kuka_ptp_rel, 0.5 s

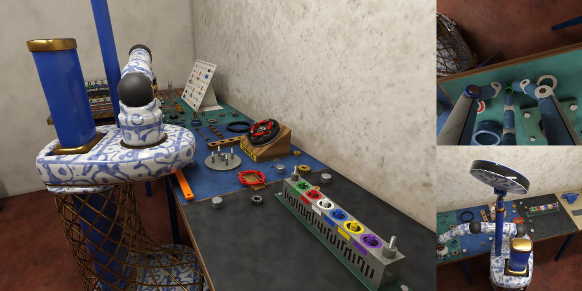R joints -100 71 -1 52 1 58 34, -48 612 22, 0 -1 -100, 42 91 -1, 11, tips 0 -14 146, 12 7 146, -11 6 146. Torso joints 578. Base. Camera 316 -828 509, 0 91 -41, 100 -1 -4

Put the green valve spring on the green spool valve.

PTP_REL {A1 0.03, A2 -4.22, A3 0.08, A4 1.28, A5 -0.15, A6 2.93, A7 0.09}
GRIP(0.0)
